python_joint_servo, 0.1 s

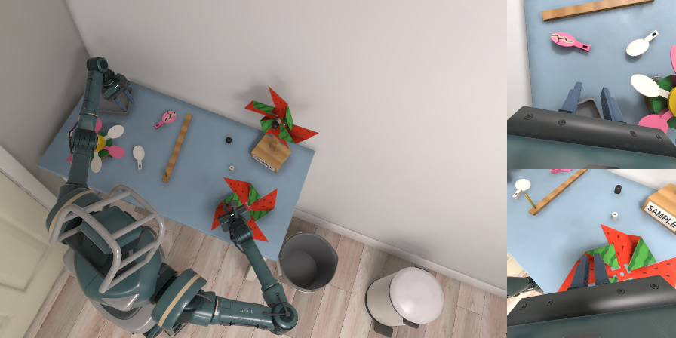R joints 63 62 -80 126 -119 38 2, 434 -104 80, 42 62 -66, 88 -44 15, 11. L joints 63 41 -3 36 48 -115 64, 524 493 100, 3 -48 -88, -100 5 -6, 36. Torso joints 437. Base. Camera 15 -376 1612, 36 17 -92, 59 -80 8
right.servo_j([1.091, 1.075, -1.398, 2.200, -2.074, 0.668, 0.033])
right.gripper.move(0.011)
left.servo_j([1.105, 0.714, -0.052, 0.620, 0.843, -2.006, 1.121])
left.gripper.move(0.036)
torso.move(0.437)
base.move(0.000, 0.000, 0.000)

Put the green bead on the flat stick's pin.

right.servo_j([1.071, 1.271, -1.427, 2.232, -1.874, 0.533, -0.283])
left.servo_j([1.156, 0.783, -0.130, 0.523, 0.785, -1.999, 0.909])
